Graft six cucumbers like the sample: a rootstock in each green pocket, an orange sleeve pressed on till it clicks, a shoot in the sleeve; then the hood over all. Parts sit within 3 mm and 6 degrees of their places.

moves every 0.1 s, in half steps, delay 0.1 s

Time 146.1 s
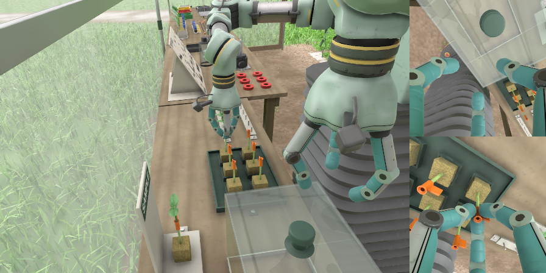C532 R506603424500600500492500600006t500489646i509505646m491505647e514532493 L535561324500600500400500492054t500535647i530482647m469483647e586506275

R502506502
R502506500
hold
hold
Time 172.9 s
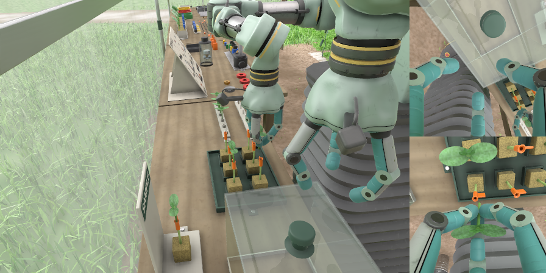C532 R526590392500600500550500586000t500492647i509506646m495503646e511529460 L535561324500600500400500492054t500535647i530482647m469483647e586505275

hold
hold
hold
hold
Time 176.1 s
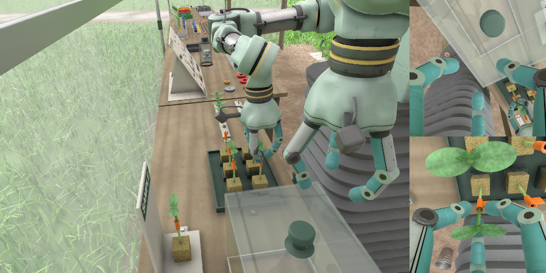C532 R526599390507600496551500586024t500480647i519511646m485509646e511538462 L535561324500600500400500492054t500535647i530482647m469483647e586505275

Rt500490500i507504500
hold
hold
hold
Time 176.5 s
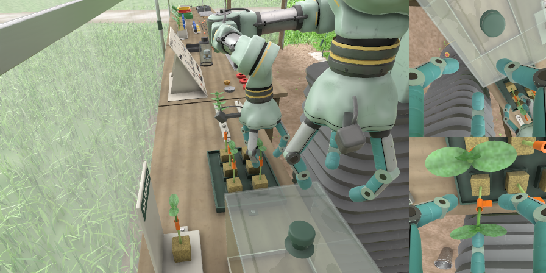C532 R526599390507600496551500586058t500463647i532519646m468519646e511538462 L535561324500600500400500492054t500535647i530482647m469483647e586505275

R502496502502492504500t500505500i497498500m503498500
R502496504503484508500i496498500m504497500
R502494504505478510500t500505500
R502494502505480510500t500505500i496498500m504498500
R502496502505486508500t500505500i497498500m504498500
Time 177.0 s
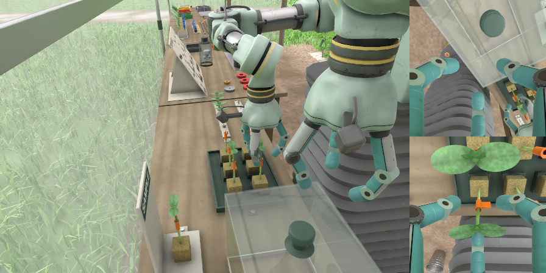C532 R526599391503600498544501590050t500468647i529517646m471517646e511536461 L535561324500600500400500492054t500535647i530482647m469483647e586505275

Rt500505500i497498500m504498500
Rt500505500i497498500m504498500
Rt500505500i497498500m504498500
Rt500505500i497498500m504498500
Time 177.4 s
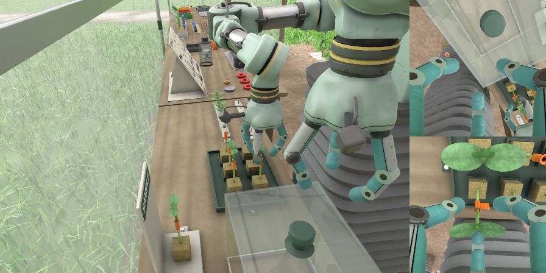C532 R526599391499600500538500593041t500474647i526515646m475514646e511533459 L535561324500600500400500492054t500535647i530482647m469483647e586505275

Rt500505500i497498500m504498500
Rt500505500i497498500m504497500
Rt500505500i497498500m504497500
Rt500505500i497498500m504497500
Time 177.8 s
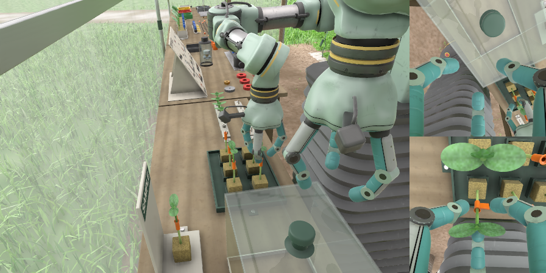C532 R526599391500600500538500592030t500480647i522513646m480512646e511533459 L535561324500600500400500492054t500535647i530482647m469483647e586505275

Rt500505500i497498500m504498500
Rt500505500i497498500m504498500
Rt500505500i497498500m504498500
Rt500505500i496498500m504498500
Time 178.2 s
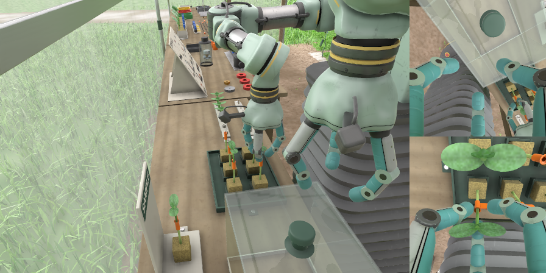C532 R526599391500600500538500592020t500486647i519511646m484509647e511533459 L535561324500600500400500492054t500535647i530482647m469483647e586505275

Rt500505500m504498500
Rt500505500i496498500m504497500
Rt500505500i496498500m504497500
Rt500504500i496498500m504497500
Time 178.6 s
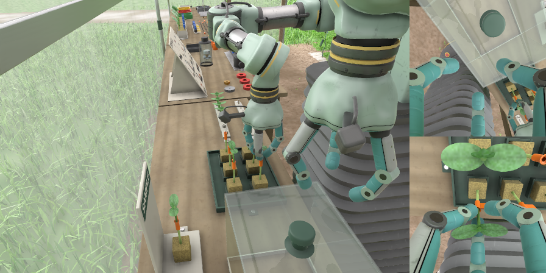C532 R526599391500600500538500592010t500492647i515509646m488507647e511533459 L535561324500600500400500492054t500535647i530482647m469483647e586505275

Ri496498500m505498500
Ri496498501m505497500
Ri496498500m505497499
Ri498499500m501499500
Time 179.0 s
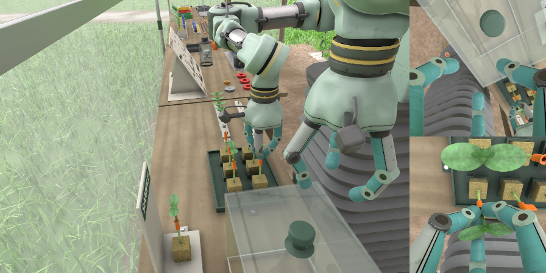C532 R526599391500600500538500592002t500495647i511507647m493504647e511533459 L535561324500600500400500492054t500535647i530482647m469483647e586505275

Rt500504498i496498497m505498497
Ri496498497
hold
R504496502498506500500
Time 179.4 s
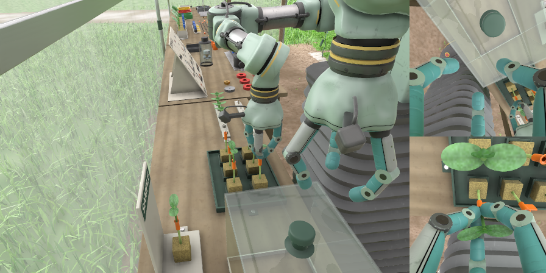C532 R526599391500600500538500592000t500496647i510506647m494503647e511533459 L535561324500600500400500492054t500535647i530482647m469483647e586505275

R506496502498512500500
R506498502
R504502502500506500500
hold
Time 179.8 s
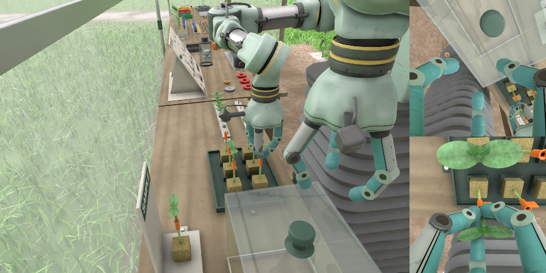C532 R526599391500600500542500591000t500497646i510506646m494503647e511534459 L535561324500600500400500492054t500535647i530482647m469483647e586505275

hold
Ri497498499
hold
hold
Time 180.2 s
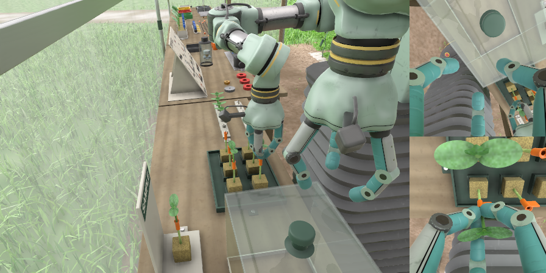C532 R526599391500600500544500590000t500497646i510506646m494503647e511534459 L535561324500600500400500492054t500535647i530482647m469483647e586505275

Rt500502499i498499499m503499498
Rt500501500i499500500m500499500
Rt500498500i501501500m499501500
Rt500497500i502502500m498501500
Rt500496500i504502500m497502500
Rt500490500i507504500m494504500
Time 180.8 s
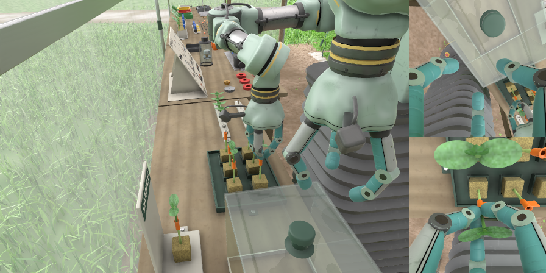C532 R526599391500600500543500590001t500496647i511506647m493504647e511534459 L535561324500600500400500492054t500535647i530482647m469483647e586505275

Rt500483500i513507500m487508500
Rt500479500i519511500m482511500
Rt500478500i519511500m480512500
Rt500484500i512507500
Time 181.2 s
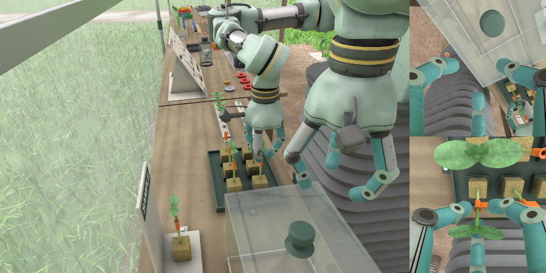C532 R526599391500600500543500590029t500479647i522513647m482510647e511534459 L535561324500600500400500492054t500535647i530482647m469483647e586505275

Ri504502500
Ri499500500m497502500
Ri498499500
hold
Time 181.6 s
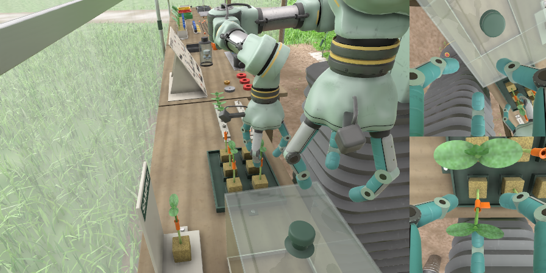C532 R526599391500600500543500590058t500463647i533519647m468518647e511534459 L535561324500600500400500492054t500535647i530482647m469483647e586505275

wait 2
R496492502500504500500
R490484499500508500500
R490470499
R496456502500504500500
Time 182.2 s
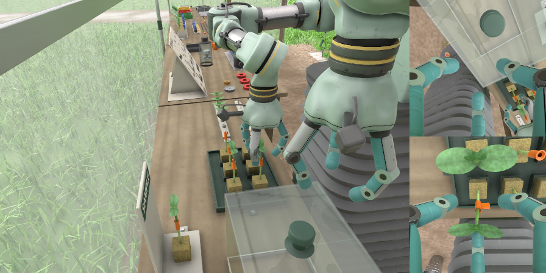C532 R525598390500600500546500589058t500463647i532519647m468519647e511534459 L535561324500600500400500492054t500535647i530482647m469483647e586505275

R501436510500506500500
R500428524500514500500e500462522
R493448554500526500500e500478550
R487480583500536500500e499506582
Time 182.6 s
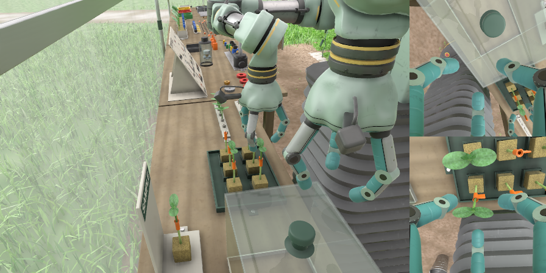C532 R524587393500600500551500586058t500463647i532519647m468519647e511527461 L535561324500600500400500492054t500535647i530482647m469483647e586505275

R483508603500542500500e504518601
R483518607500544500500e507526605 Le496494502
R485526607500544500500
R485520603500544500500 L502494500500500500500
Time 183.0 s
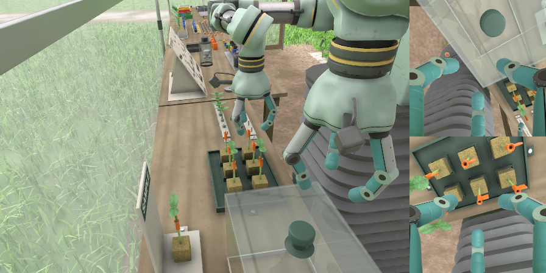C532 R521588411500600500572500569058t500463647i532519647m468519647e511529478 L535561324500600500400500492054t500535647i530482647m469483647e586506275

R485524603500544500500 L504500500
R483524603502544500500
R483522605502544500500
R483524605500544500500
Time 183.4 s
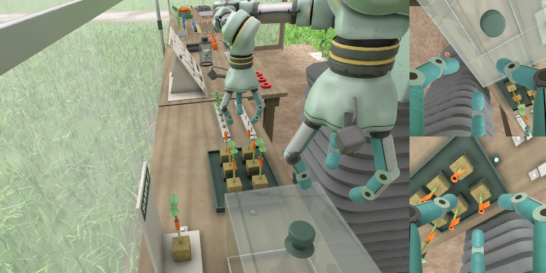C532 R517593430500600500589500546058t500463647i532519647m468519647e516534498 L535561324500600500400500492054t500535647i530482647m469483647e586505275

R485524605500544500500
R483522605500544500500
R483522605500544500500
R483522603500544500500
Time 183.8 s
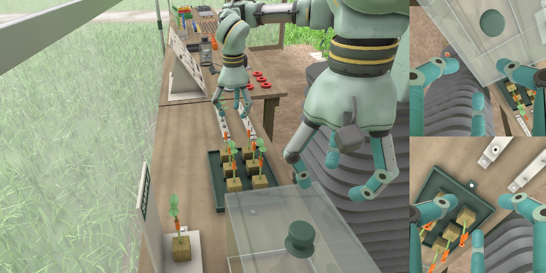C532 R514598449500600500598500519058t500463647i532519647m468519647e525538516 L535561324500600500400500492054t500535647i530482647m469483647e586505275

R485522603500544500500
R483522603502544500500
R483522605502544500500
R483524603500544500500
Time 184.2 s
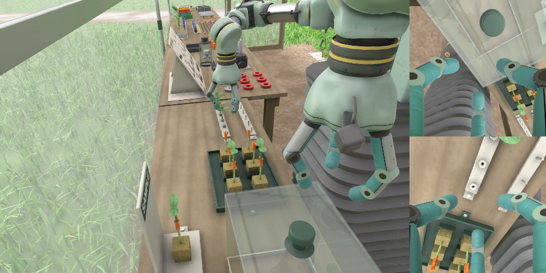C532 R510602468500600500600500491058t500463647i532519647m468519647e537540531 L535560324500600500400500492054t500535647i530482647m469483647e586505275

R483528601500544500500
R486538593500542500500
R490558567502536500500
R495574536502526502500
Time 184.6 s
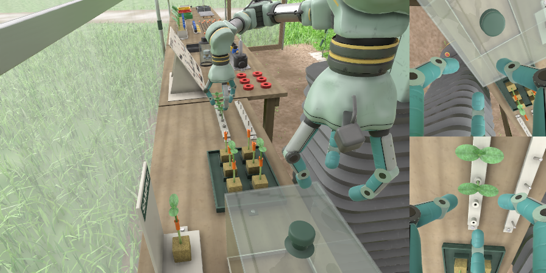C532 R507607484500600499594499467058t500463647i532519647m468519647e549542541 L535560324500600500400500492054t500535647i530482647m469483647e586505275

R499572512500514502500
R502558502
R502532500
hold
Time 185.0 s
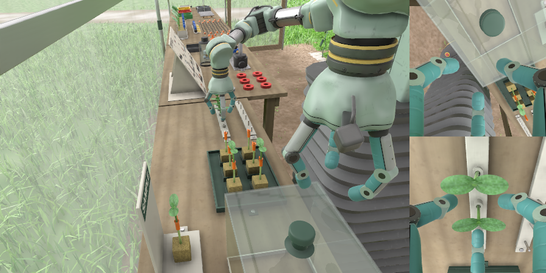C532 R507621489500600499590500456058t500463647i532519647m468519647e552548542 L535561324500600500400500492054t500535647i530482647m469483647e586505275

hold
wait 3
R502496498
R502496496
hold
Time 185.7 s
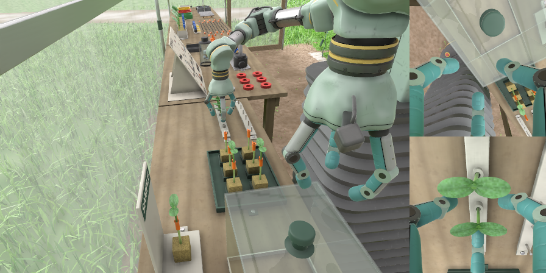C532 R507622489500600500590500456058t500463647i532519647m468519647e552549542 L535560324500600500400500492054t500535647i530482647m469483647e586505275

hold
R500498500
hold
Rt500504500i496498500m504498500
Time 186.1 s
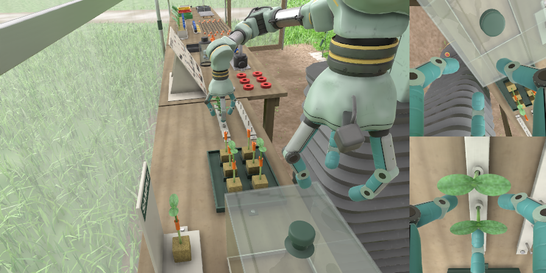C532 R506622488500600500590500456058t500463647i532519647m468519647e551549541 L535560324500600500400500492054t500535647i530482647m469483647e586505275

Rt500505500i496497500m505497500
R504500502502500500500t500505500i496497500
Rt500505500i496497500m505497500
Rt500505500i496498500m505497500
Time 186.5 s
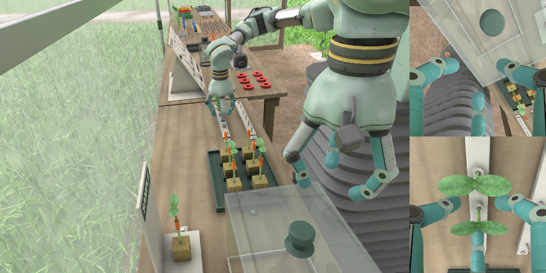C532 R507622489500600500590500456048t500468647i528516647m473516647e551549541 L535560324500600500400500492054t500535647i530482647m469483647e586505275

Rt500505500i495498500
Rt500505500i495498500m505497500
Rt500505500i496497500m505497500
Rt500505500i496497500
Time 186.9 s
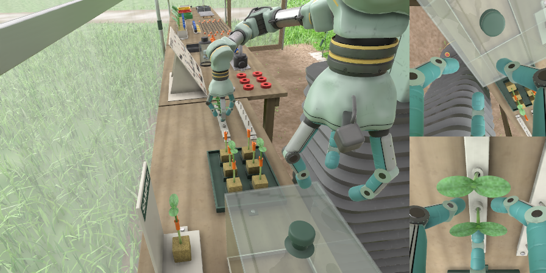C532 R507622489500600500590500456036t500474647i523514647m478513647e551549541 L535560324500600500400500492054t500535647i530482647m469483647e586505275

Rt500505500i496497500m505497500
Rt500505500i495498500m505497500
Rt500505500i495498500m505497500
Rt500505500i495498500m505497500
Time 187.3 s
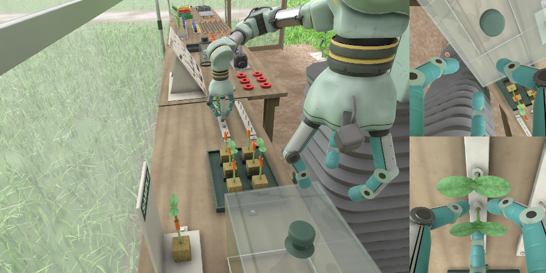C532 R507622489500600500590500456024t500480647i518511647m483510647e551549541 L535560324500600500400500492054t500535647i530482647m469483647e586505275

Rt500505500i495497500m505497500
Rt500505500i495497500m505497500
Rt500505500i495497500m505497500
Rt500505500i495497500m505497500
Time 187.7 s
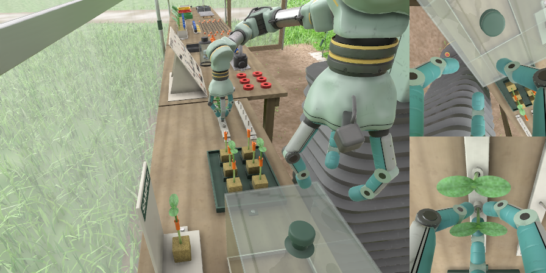C532 R507622489500600500590500456012t500487647i513508647m489507647e551549541 L535560324500600500400500492054t500535647i530482647m469483647e586505275

Rt500505500i495497500m505497500
Rt500505500i495497500m505497500
Rt500505500i495497499m505497499
Rt500501499i497498498m503498498
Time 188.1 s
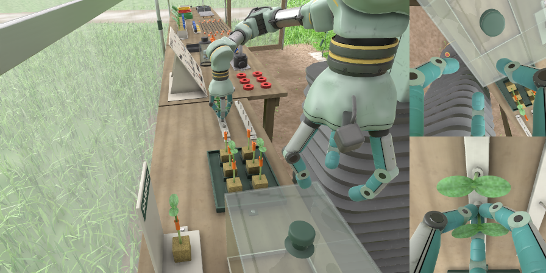C532 R507622489500600500590500456002t500492647i508505648m493504648e551549541 L535560324500600500400500492054t500535647i530482647m469483647e586505275

Rt500503498i495497496m506497496
hold
Rm505497497
hold
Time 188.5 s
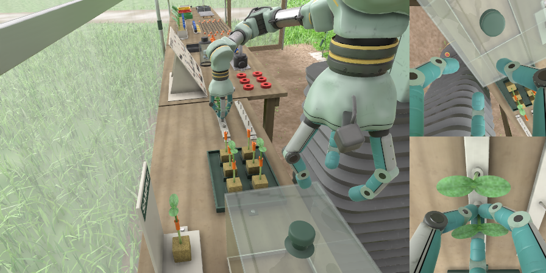C532 R507622489500600500590500456000t500492647i508505647m494504647e551549541 L535561324500600500400500492054t500535647i530482647m469483647e586505275

hold
R502482500
R502466498
R501446494500494500500
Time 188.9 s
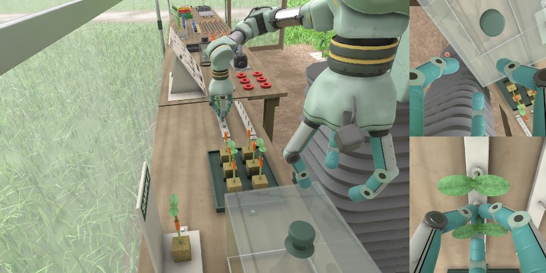C532 R507621489500600500590500456000t500492647i508505646m494503647e551549541 L535561324500600500400500492054t500535647i530482647m469483647e586505275

R501436486500486500500
R503436464500472500500
R503448440500462498500
R503460422500456498500
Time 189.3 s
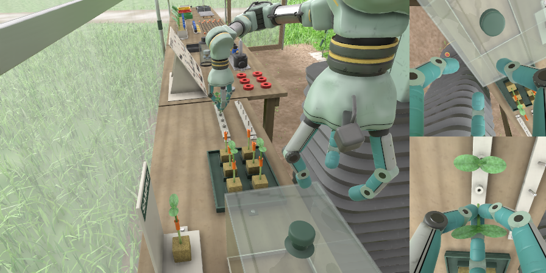C532 R507610485499600500594501466000t500492647i508505646m494503647e550544541 L535560324500600500400500492054t500535647i530482647m469483647e586505275

R501468416500456500500
R503472416500456500500
R503474416500456500500
R503474416500456500500t500503498i496497498m505498497
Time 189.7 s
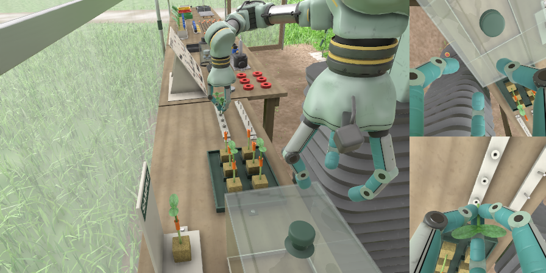C532 R507605471500600501600500491000t500492647i508505646m494503647e540542533 L535561324500600500400500492054t500535647i530482647m469483647e586505275

R503474414498456500500
R503474414498456500500
R501474414498456500500
R501474416500456500500
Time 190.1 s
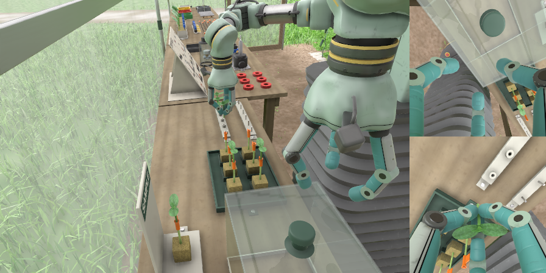C532 R507600453500600500597500523000t500492646i508504647m494503647e529540522 L535561324500600500400500492054t500535647i530482647m469483647e586505275

R501474416500456500500
R503474416500456500500
R503474416500456500500
R503474416498456500500
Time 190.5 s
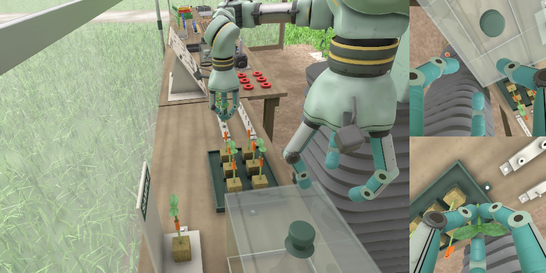C532 R507596437500600500587500549000t500492646i508504647m494503647e520536508 L535561324500600500400500492054t500535647i530482647m469483647e586505275

R503474416498456500500
R503474416498456500500
R503474418500456502500
R501478418500456502500
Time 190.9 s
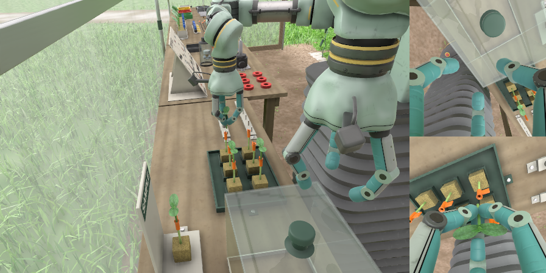C532 R507591421500600500570500572000t500492646i508504647m494503647e514531493 L535561324500600500400500492054t500535647i530482647m469483647e586505275

R501484420500458502500i495498498m504498498
R503504440498466500500
R503520466498474500500
R503522490498486500500
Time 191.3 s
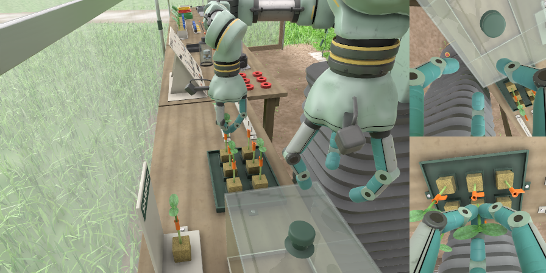C532 R507590407500600500550500587000t500492646i508505647m494504647e511528478 L535561324500600500400500492054t500535647i530482647m469483647e586505275

hold
R502500502500498500500
R502498502
hold
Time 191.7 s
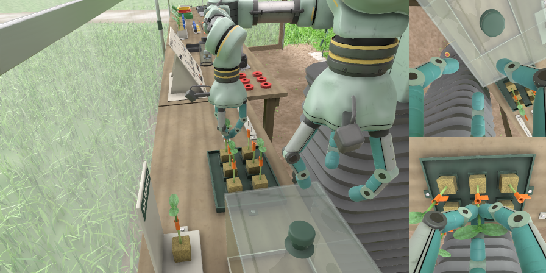C532 R507593407500600500546500589000t500492646i508505647m494504647e511529477 L535560324500600500400500492054t500535647i530482647m469483647e586505275

R504500502500502500500
R504506500504506500500
R504512500510510501500
R504516498508510501500
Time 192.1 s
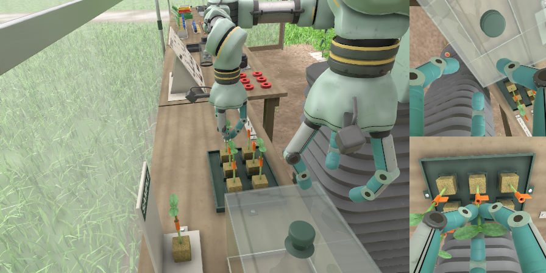C532 R507593407500600502547499588000t500492646i508505647m494504647e511530476 L535561324500600500400500492054t500535647i530482647m469483647e586505275

R504518500
R502518502
R502516502500500500500
R502514504
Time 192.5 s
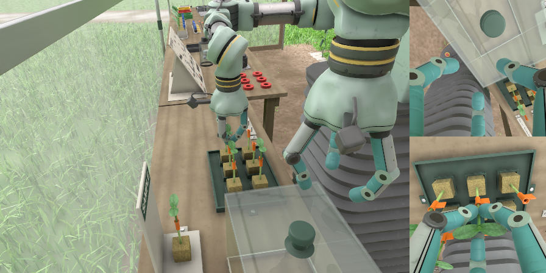C532 R507597406500600505550496586000t500492646i508505647m494504647e511531474 L535561324500600500400500492054t500535647i530482647m469483647e586505275

R502512502
R502508502
hold
hold
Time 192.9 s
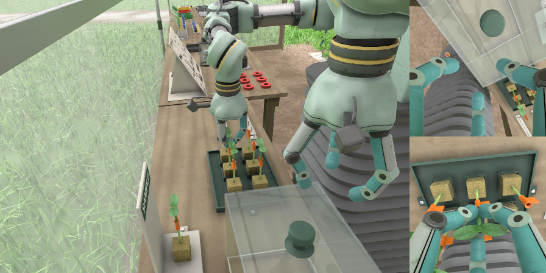C532 R507599406500600505550496586000t500492646i508505647m494504647e511533473 L535561324500600500400500492054t500535647i530482647m469483647e586505275

Rt500502499i497498498m503499499
Rt500501500i499499500m501500500
Rt500499500i501500500m499500500
Rt500498500i502501500m498501500
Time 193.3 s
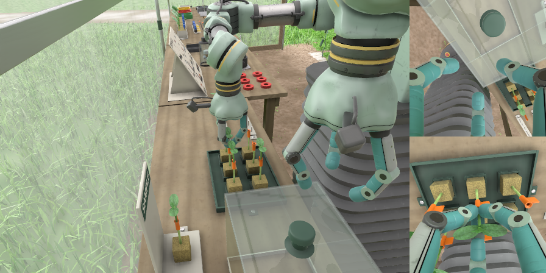C532 R507599406500600505550496586001t500492646i509505647m494504647e511533473 L535561324500600500400500492054t500535647i530482647m469483647e586505275

Rt500496500i503502500m497502500
Rt500495500i504502500m496502500
Rt500488500i510506500m489506500
Rt500481501i516509500m483510500
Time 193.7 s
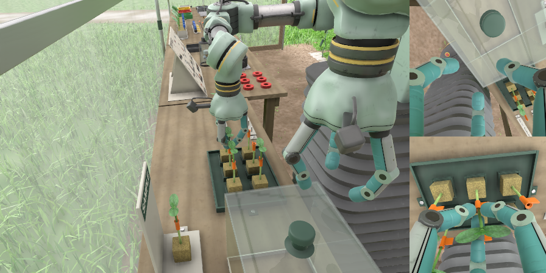C532 R507600406500600505550496586009t500488646i512507647m490506647e511533473 L535561324500600500400500492054t500535647i530482647m469483647e586505275

Rt500480501i519511500m479512500
Rt500483500
hold
hold
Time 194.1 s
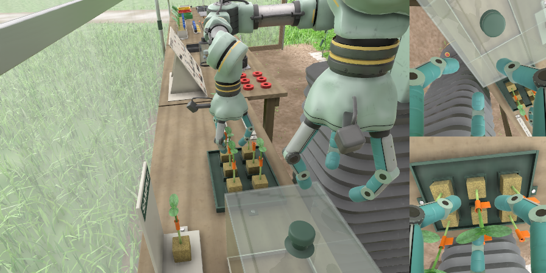C532 R507600406500600505550496586053t500466647i530517647m471517647e511533473 L535561324500600500400500492054t500535647i530482647m469483647e586505275

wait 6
R504498504
hold
hold
hold
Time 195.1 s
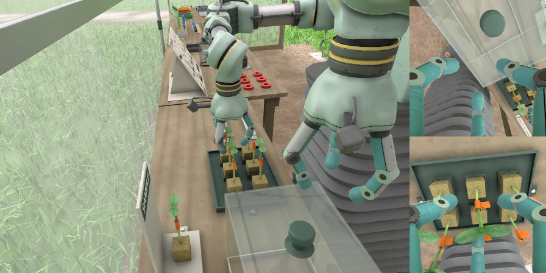C532 R508600407500600505550496586058t500463646i532518647m468518647e511533474 L535561324500600500400500492054t500535647i530482647m469483647e586505275

R501496506494484499500t500504500i496498500m504497500
R503494508490472499500t500505500i495497500m505497500
R503492508492474499500
R504494504496486502500t500505500i495497499m505497499
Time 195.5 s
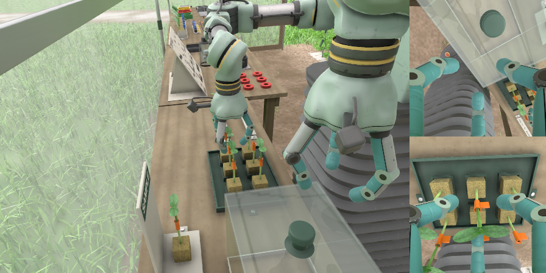C532 R507599407500600502543498590052t500466646i529517647m471517647e511533476 L535561324500600500400500492054t500535647i530482647m469483647e586505275

Rt500505500i495497499m505497499
Ri495497500m505497500
Rt500505500i496498500m504498500
Rt500505500i496498500m504498500
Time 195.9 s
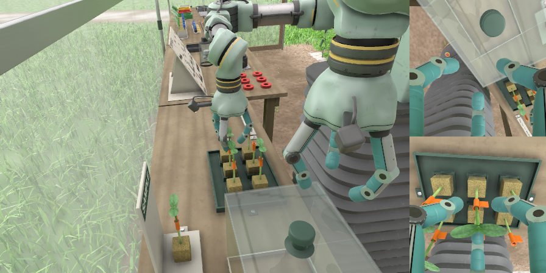C532 R508599407500600500538500593040t500471646i524514646m476514646e511533477 L535561324500600500400500492054t500535647i530482647m469483647e586505275

Ri496498500m505498500
R502498504t500505500i496498500m504498500
Rt500504500i496498500m504498500
Rt500505500i496497500m504497500
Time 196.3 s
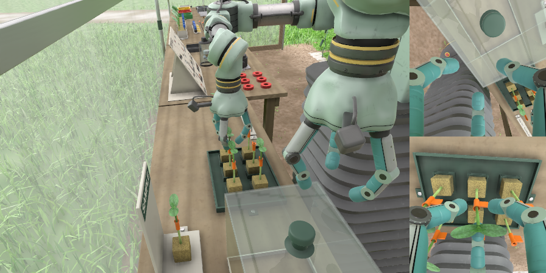C532 R508599407500600500538500593030t500477646i520511647m481511647e511533477 L535561324500600500400500492054t500535647i530482647m469483647e586505275

Rt500505500i496497500m504497500
Rt500505500i496497500m504497500
Rt500505500i496498500m505498500
Rt500505500i496498500m505498500
